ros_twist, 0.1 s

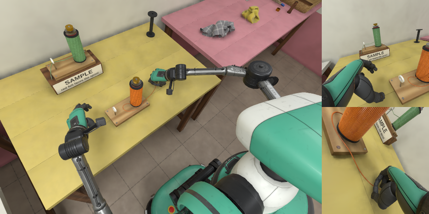R 666 -86 -3, 17 -18 -97, 81 58 3, 0, tips 17 41 106, 19 51 107, 6 44 70, -10 40 62, -21 40 56. L 596 297 115, 23 -48 -85, -97 -8 -21, 67, tips 15 -5 124, 24 -87 125, 6 -87 126, -10 -40 66, -21 -39 60. Base. Camera 214 343 777, 35 -40 -85, -59 -80 13

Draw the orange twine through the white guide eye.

right_twist: {linear: {x: 0.000, y: 0.000, z: 0.000}, angular: {x: 0.00, y: 0.00, z: 0.00}}
right_gripper: {position: 0.000}
right_thumb: {thumb_x: 0.000, thumb_y: 0.000, thumb_z: 0.000}
right_index: {index_x: 0.000, index_y: 0.000, index_z: 0.000}
right_middle: {middle_x: 0.000, middle_y: 0.000, middle_z: -0.010}
right_ring: {ring_x: 0.000, ring_y: 0.000, ring_z: 0.000}
right_little: {little_x: 0.000, little_y: 0.000, little_z: 0.000}
left_twist: {linear: {x: 0.000, y: 0.000, z: 0.000}, angular: {x: 0.00, y: 0.00, z: 0.00}}
left_gripper: {position: 0.067}
left_thumb: {thumb_x: 0.000, thumb_y: 0.000, thumb_z: 0.000}
left_index: {index_x: 0.000, index_y: 0.000, index_z: 0.000}
left_middle: {middle_x: 0.000, middle_y: 0.000, middle_z: 0.000}
left_ring: {ring_x: 0.000, ring_y: 0.000, ring_z: 0.000}
left_little: {little_x: 0.000, little_y: 0.000, little_z: 0.000}
cmd_vel: {linear: {x: 0.000, y: 0.000}, angular: {z: 0.00}}
